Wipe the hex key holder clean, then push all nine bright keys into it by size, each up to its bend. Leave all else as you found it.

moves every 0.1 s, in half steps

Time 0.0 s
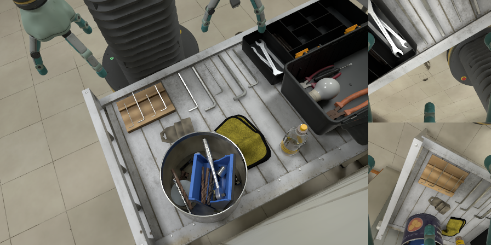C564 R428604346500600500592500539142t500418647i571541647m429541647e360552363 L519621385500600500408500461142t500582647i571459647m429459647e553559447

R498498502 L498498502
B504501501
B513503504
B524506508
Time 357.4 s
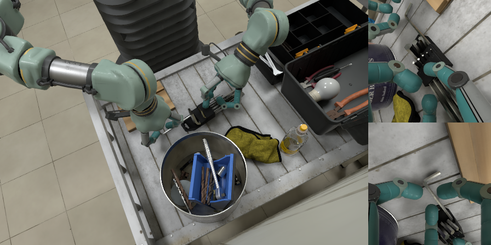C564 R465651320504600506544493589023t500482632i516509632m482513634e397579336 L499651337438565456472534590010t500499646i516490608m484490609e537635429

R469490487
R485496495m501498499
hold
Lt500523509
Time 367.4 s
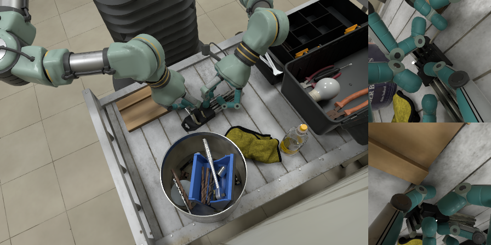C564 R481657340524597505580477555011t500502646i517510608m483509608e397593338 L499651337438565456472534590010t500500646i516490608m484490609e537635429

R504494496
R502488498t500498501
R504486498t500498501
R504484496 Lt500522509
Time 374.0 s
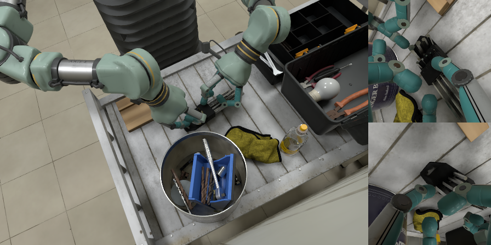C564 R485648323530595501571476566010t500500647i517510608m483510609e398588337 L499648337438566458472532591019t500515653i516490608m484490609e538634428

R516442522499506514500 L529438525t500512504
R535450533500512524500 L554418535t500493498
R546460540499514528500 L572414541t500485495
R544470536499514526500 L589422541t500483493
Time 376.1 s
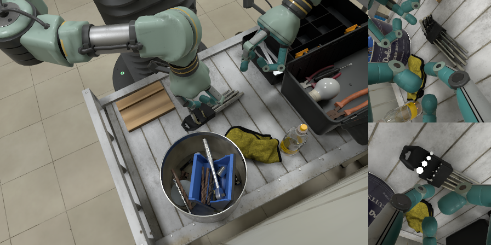C564 R493639331510599499581493558012t500497648i517510611m483510611e417576338 L524627348438566458472532591010t500500647i516490608m484490609e557621435

Rt500440505i540523537m460523537
Rt500437497i548528525m452528525
Rt500458493i534520508m466520508
Rt500476493i519511499m481511499
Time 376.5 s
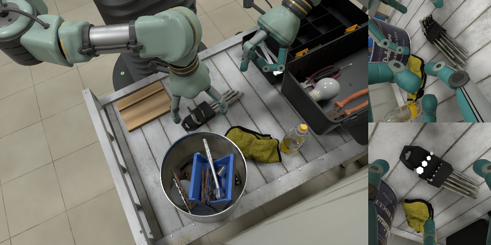C564 R493639331510599499581493558130t500428651i564537648m436537648e417576338 L524627348438566458472532591010t500500647i516490608m484490609e557621435

Rt500490496
hold
Rt500504499i496498500m503498500
R498500502t500513500i489494500m510494500
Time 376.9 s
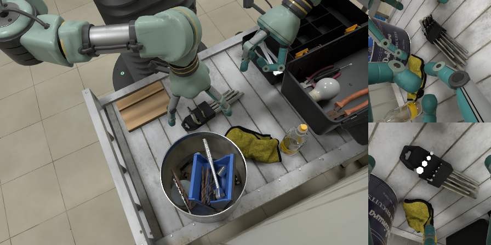C564 R493639331510599499581493558142t500420647i570540647m430541647e417576338 L524627348438566458472532591010t500500647i516490608m484490609e557621435

R498504502t500513500
R498508502t500509499i491495499m509495499
R498510500t500505499i491495499m509495499
R500510500t500504500i490494500m509494500
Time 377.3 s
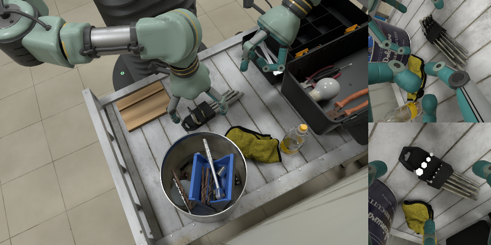C564 R493640331510599499581493558116t500434646i557533647m443533647e417577338 L524627348438566458472532591010t500500647i516490608m484490609e557621435

R500512500t500505500i490494500m510494500
R498512502t500506500i489494500m511494500
R498512502t500508500i490494500m510494500
R498510502t500508500i496497500m504498500
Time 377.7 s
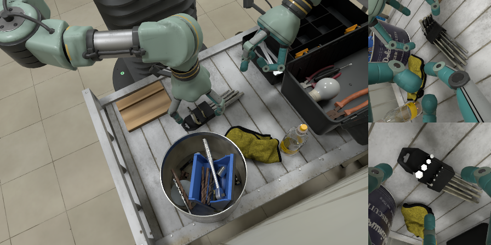C564 R493643331510599499581493558092t500441647i544526647m455526647e417578338 L524627348438566458472532591010t500500647i516490608m484490609e557621435

R498510502t500508500i496497500m504498500
R498510502t500508500m504498500
R498512502t500499500i499500500m501499500
R498512500t500502500i493496499m507496499
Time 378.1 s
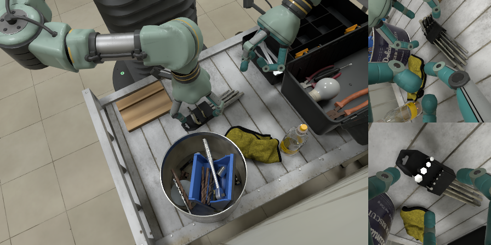C564 R493645331510599499581493558081t500449647i541523647m459524647e417580338 L524627348438566458472532591010t500500647i516490608m484490609e557621435

R498512500t500503500i499500500m501499500
R498512502t500505500
R498512502t500501500i500500501m500500501
R498512502t500502500i501501500m499501500
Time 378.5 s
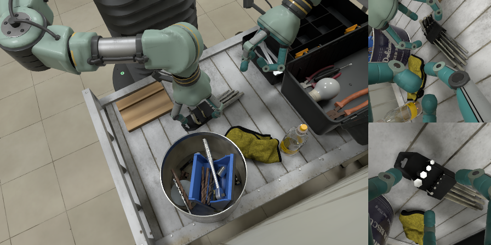C564 R493648331510599499581493558076t500452647i539523647m461523647e418582339 L524627348438566458472532591010t500500647i516490608m484490609e557621435

R498514500t500502500
R498516502
R498518502
R500520502
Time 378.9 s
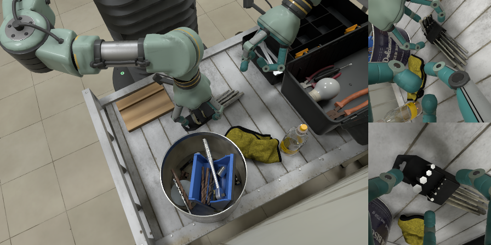C564 R493651331510599499581493558076t500454647i540523646m460523647e418584339 L524627348438566458472532591010t500500647i516490608m484490609e557621435

R498518502
R498516502
R498512500
hold
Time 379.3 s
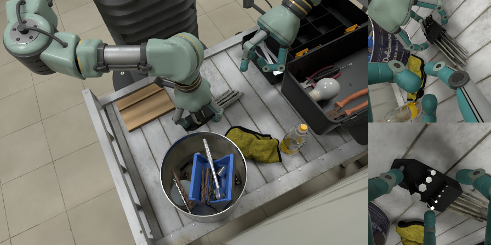C564 R493654331510599499581493558076t500454647i540523646m460523647e418586339 L524627348438566458472532591010t500500647i516490608m484490609e557621435

hold
hold
R498498502t500504500i497498500m504498500
Rt500512500i490494500m510494500
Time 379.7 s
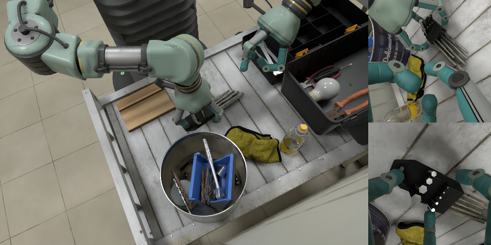C564 R494655331510599499581493558072t500456647i538522646m462522647e418586339 L524627348438566458472532591010t500500647i516490608m484490609e557621435

Rt500512500i490494500m510494500
Rt500511500i490494500m510494500
Rt500503499i496497499m505497499
Rt500504498i492496497m507496497
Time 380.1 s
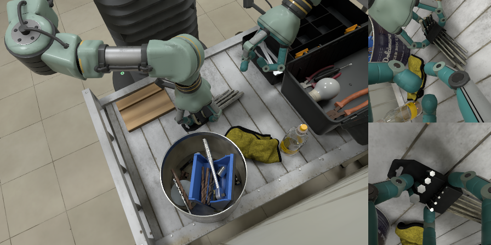C564 R494655331510599499581493558053t500468646i531517647m469517647e418586339 L524627348438566458472532591010t500500647i516490608m484490609e557621435

Rt500505498i489494496m511495496
Rm510495497
hold
hold
hold
hold
hold
Ri490496497
Rm510497497
hold
hold
Ri489496497
hold
hold
hold
hold
hold
hold
hold
hold
hold
hold
hold
hold
hold
hold
Ri489497497
hold
Rm510497497
hold
hold
hold
Rm511498497
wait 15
R498494502
hold
hold
hold
hold
R494494499500502500500
R489496495500504500500
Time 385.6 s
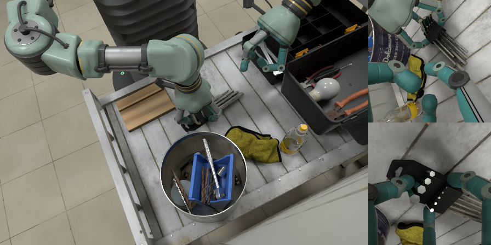C564 R493655331510600499581493558050t500469645i531517646m470516646e418586339 L524627348438566458472532591010t500500647i516490608m484490609e557621435

R481496492500508500500i488497497
R477496488500512500500
R473496487500514500500
R472496485500514500500
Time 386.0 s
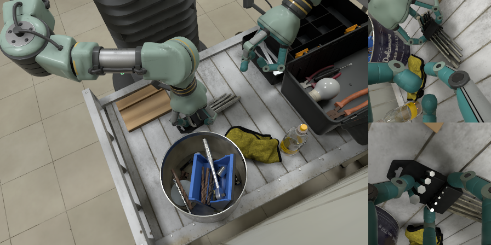C564 R490655329509600498585493553051t500469645i531517646m470517646e415586339 L524627348438566458472532591010t500500647i516490608m484490609e557621435

R472496485500514500500
R472494485500514500500
R477494488500512500500
R483494492t500503499i491498498m508498498
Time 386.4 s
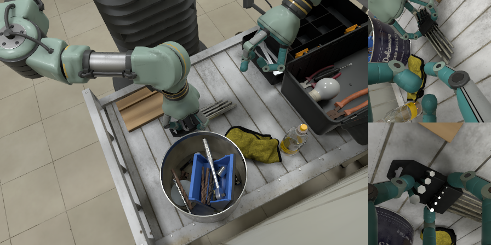C564 R486655326509600497589493546051t500469645i531517646m470517646e411586338 L524627348438566458472532591010t500500647i516490608m484490609e557621435

R489496495500504500500t500501500i497499500m503499500
Rt500499500i501500500m499500500
Rt500498500i502501500m498501500
Rt500496500i502502500m497502500
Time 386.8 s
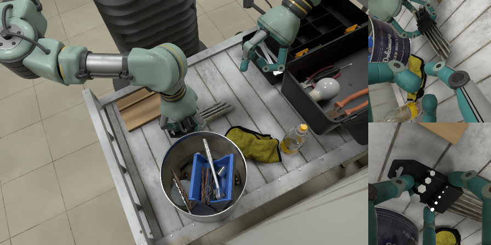C564 R485654325509600497589493544054t500468646i533518647m469517646e410586338 L524627348438566458472532591010t500500647i516490608m484490609e557621435

Rt500495500i503502500m497502500
Rt500488501i508505500m492505500
Ri506504500
Rt500492501
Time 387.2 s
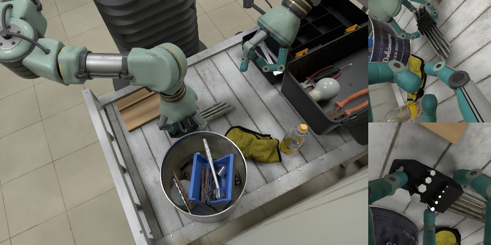C564 R485654325509600497589493544071t500458646i539522647m463521646e410586338 L524627348438566458472532591010t500500647i516490608m484490609e557621435

hold
R498496502
R498490502
R498480502
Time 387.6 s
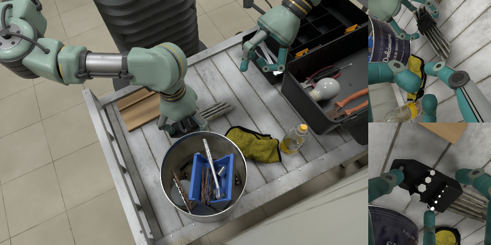C564 R484654326509600497589493544075t500455647i540522647m460522646e410586338 L524627348438566458472532591010t500500647i516490608m484490609e557621435

R498464502
R498450502
R496434502
R494424503t500496500i503502500m497502500
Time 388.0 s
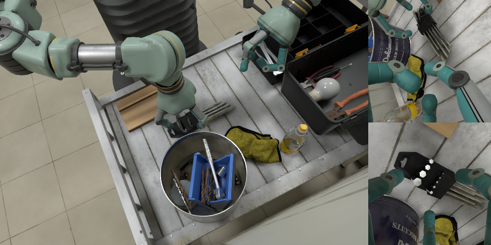C564 R484645326509600497589493544075t500454647i540522647m460522646e409581337 L524627348438566458472532591010t500500647i516490608m484490609e557621435

R490414505t500487500i511507500m489507500
R486410505t500480500i517510500m483510500
R484420506t500475500i522513500m478513500
R488440505t500477500i522513500m478513500
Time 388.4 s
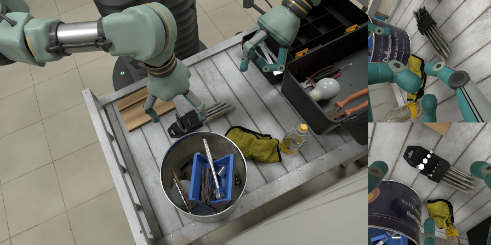C564 R482631326509600497589493544123t500430647i560535647m440534647e407572336 L524627348438566458472532591010t500500647i516490608m484490609e557621435

R492466505t500487500i515509499
Rt500493499
Rt500495499
Rt500498500
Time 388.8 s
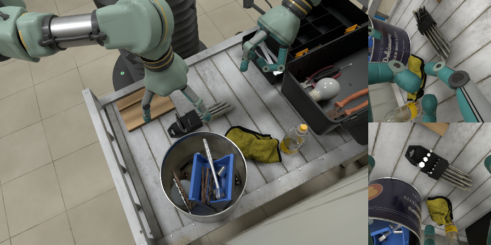C564 R482628327509600497589493544142t500417646i571541647m429541647e406569336 L524627348438566458472532591010t500500647i516490608m484490609e557621435

hold
R496496502t500501500
R486492505
R473484511
R450470519
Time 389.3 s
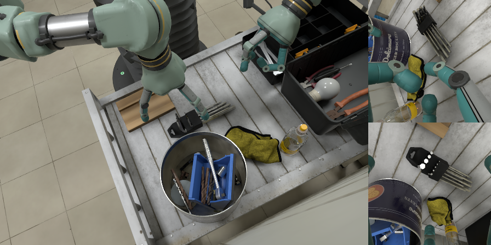C564 R480627327509600497589493544142t500418647i571541646m429541647e405569335 L524627348438566458472532591010t500500647i516490608m484490609e557621435

R428460527
R413452531e420466500
R411452533e418466504
R426460528500500500500e432478505
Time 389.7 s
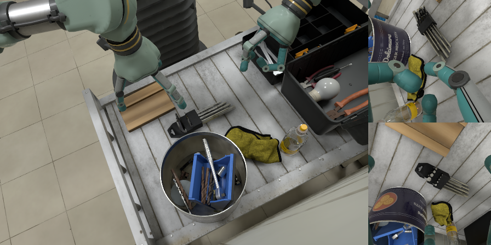C564 R467620332509600497589493544142t500418646i571541646m429541647e391564335 L524627348438566458472532591010t500500647i516490608m484490609e557621435

R448472521e454490505
R473482511e476494502
hold
hold
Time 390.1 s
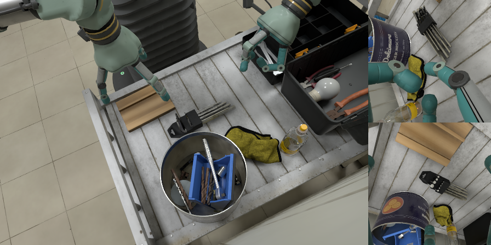C564 R460617334509600497589493544142t500418646i571541646m429541647e384562336 L524627348438566458472532591010t500500647i516490608m484490609e557621435

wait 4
R500498502
hold
hold
Lt500504502i501500504m499500504
Lt500524507i508495521m492495521
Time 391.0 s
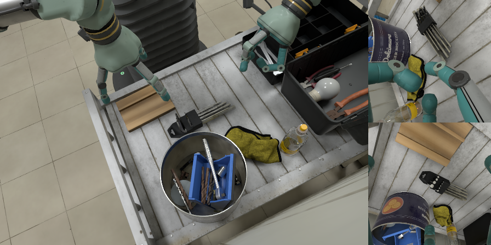C564 R460617334509600497589493544142t500418646i571541646m429541647e385562336 L524627348438566458472532591012t500503648i517490611m483490611e557621435

Lt500547508i529483536m471483536
Lt500565501i543475533m457475533
Lt500556494i545474516m455474516
Lt500536491
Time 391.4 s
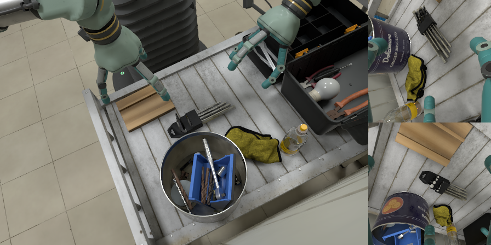C564 R460617334509600497589493544142t500418646i571541646m429541647e385562336 L524627348438566458472532591130t500572650i563463648m437463648e557621435

Li513492498m487492498
hold
hold
Li501500500m499500500
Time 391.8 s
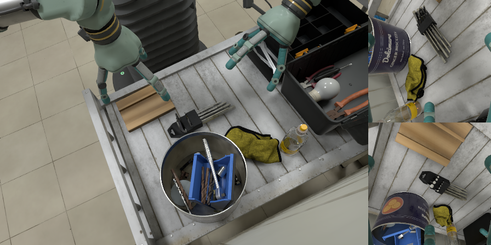C564 R460617334509600497589493544142t500418646i571541646m429541647e385562336 L524627348438566458472532591142t500582646i570459647m430459647e557621435

hold
hold
hold
hold
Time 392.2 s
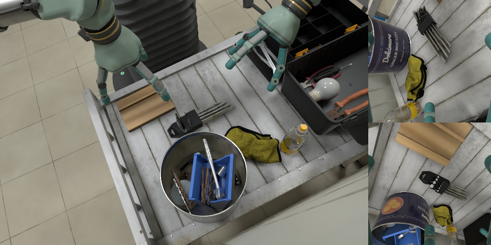C564 R460617334509600497589493544142t500418646i571541646m429541647e385562336 L524627348438566458472532591142t500582646i571459647m429459647e557621435

hold
hold
hold
hold
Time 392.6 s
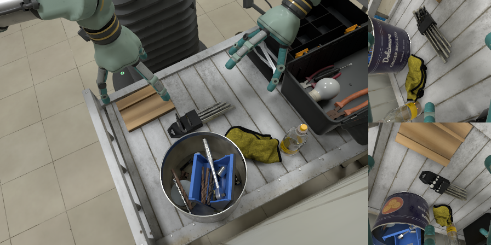C564 R460617334509600497589493544142t500418646i571541646m429541647e385562336 L524627348438566458472532591142t500582646i571459647m429459647e557621435

done
